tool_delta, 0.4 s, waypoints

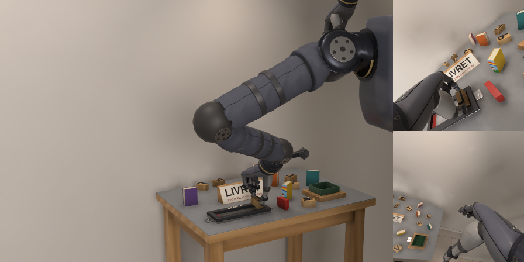R 435 38 1528, 0 100 0, -15 0 99, 96, tips 15 -12 123, 21 106 124, 4 106 125, -13 107 122, -28 104 102. L 176 497 1399, -8 99 12, 43 14 -89, 21, tips 15 -22 124, 15 -71 125, 6 -45 63, -10 -43 56, -22 -42 51. Camera 1340, -1 20 98, 100 3 0

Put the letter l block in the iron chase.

R500500501 L502501504495500500486t501483496i501517496m500500501r500501500l501500500
